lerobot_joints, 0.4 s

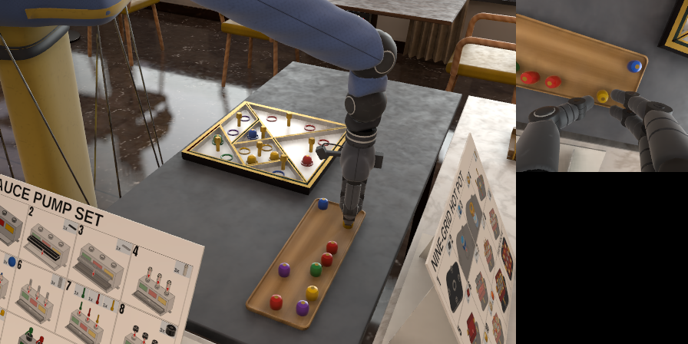R joints 85 58 -112 84 -61 2 36, 761 -550 53, 1 5 -100, 18 98 5, 26, tips 0 -25 176, 15 24 178, -15 24 178. Torso joints 829. Base. Camera 589 -1496 737, -3 85 -53, 100 5 2
{"j1.pos": 84.8, "j2.pos": 58.0, "j3.pos": -112.5, "j4.pos": 83.5, "j5.pos": -61.0, "j6.pos": 2.3, "j7.pos": 36.4, "grip.pos": 17, "thumb_x.pos": 0.0, "thumb_y.pos": -25.0, "thumb_z.pos": 176.3, "index_x.pos": 15.2, "index_y.pos": 24.0, "index_z.pos": 178.2, "middle_x.pos": -15.2, "middle_y.pos": 23.6, "middle_z.pos": 178.1, "t1.pos": 828.9, "forward.pos": 0.0, "left.pos": 0.0, "turn_left.pos": 0.0}

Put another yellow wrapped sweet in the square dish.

{"j1.pos": 82.8, "j2.pos": 57.2, "j3.pos": -112.4, "j4.pos": 81.9, "j5.pos": -59.4, "j6.pos": 2.1, "j7.pos": 35.8, "grip.pos": 11, "thumb_x.pos": 0.0, "thumb_y.pos": -21.0, "thumb_z.pos": 176.3, "index_x.pos": 15.2, "index_y.pos": 19.0, "index_z.pos": 178.2, "middle_x.pos": -15.2, "middle_y.pos": 18.7, "middle_z.pos": 178.1, "t1.pos": 829.4, "forward.pos": 0.0, "left.pos": 0.0, "turn_left.pos": 0.0}
